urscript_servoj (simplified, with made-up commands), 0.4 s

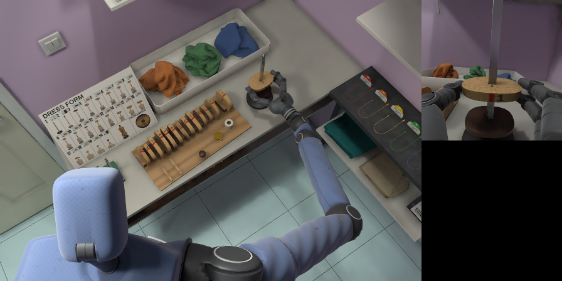R joints 35 38 -56 64 3 31 141, 1009 -244 135, 73 68 -1, 68 -73 0, 103, tips 0 -66 177, 15 64 177, -15 54 178. Torso joints 912. Base. Camera -58 -271 1668, 44 12 -89, 16 -99 -5
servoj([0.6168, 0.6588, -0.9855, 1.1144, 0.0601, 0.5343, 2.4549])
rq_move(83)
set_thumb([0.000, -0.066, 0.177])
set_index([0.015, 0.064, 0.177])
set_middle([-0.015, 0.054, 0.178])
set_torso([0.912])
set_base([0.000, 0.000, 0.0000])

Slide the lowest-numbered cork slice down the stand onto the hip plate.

servoj([0.6043, 0.5971, -0.9798, 0.9940, 0.0648, 0.6053, 2.4184])
rq_move(108)
set_thumb([0.000, -0.060, 0.177])
set_index([0.015, 0.054, 0.178])
set_middle([-0.015, 0.053, 0.178])
